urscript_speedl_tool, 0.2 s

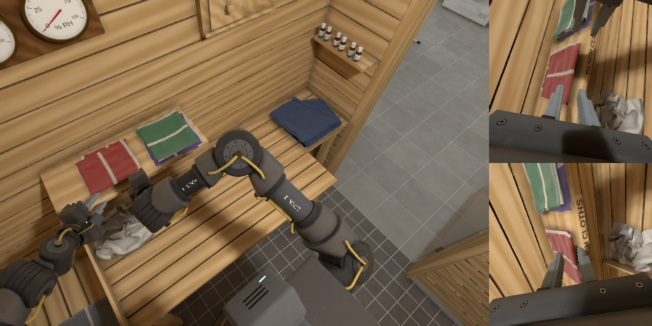R -315 774 425, -48 57 67, 36 82 -45, 24. L -421 770 345, 2 47 88, 36 82 -45, 24. Base. Camera 1189, 2 85 53, 100 -2 0

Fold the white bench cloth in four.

speedl(in_tool([0.021, 0.110, -0.052, -0.08, -0.21, -0.62]), a=5) # right
rq_move(192) # right
speedl(in_tool([0.010, 0.092, -0.048, -0.11, -0.06, -0.33]), a=5) # left
rq_move(192) # left
set_base([0.000, 0.000, 0.00])
